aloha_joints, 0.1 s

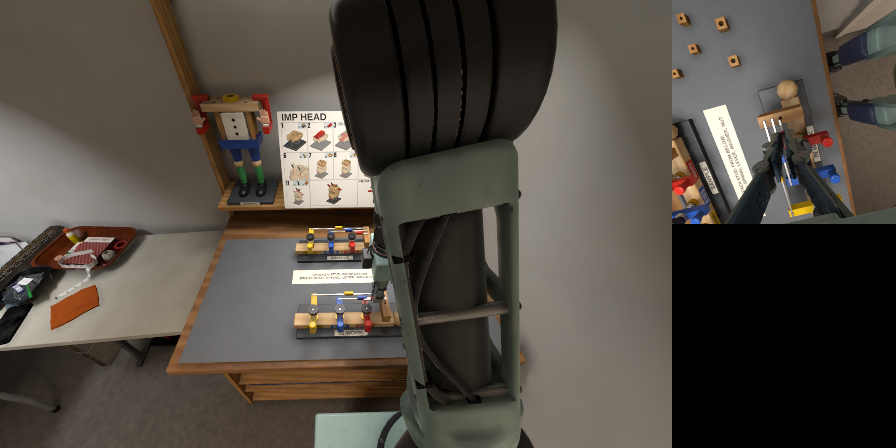R joints -41 21 -42 133 26 34 68, 368 17 993, -1 1 -100, -100 -1 1, 7. Torso joints 446. Base. Camera 3 133 1588, 73 -2 -68, -2 -100 0
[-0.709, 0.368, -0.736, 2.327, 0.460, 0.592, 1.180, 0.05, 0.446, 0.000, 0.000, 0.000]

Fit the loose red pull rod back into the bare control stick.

[-0.701, 0.375, -0.730, 2.332, 0.471, 0.583, 1.176, 0.00, 0.446, 0.000, 0.000, 0.000]
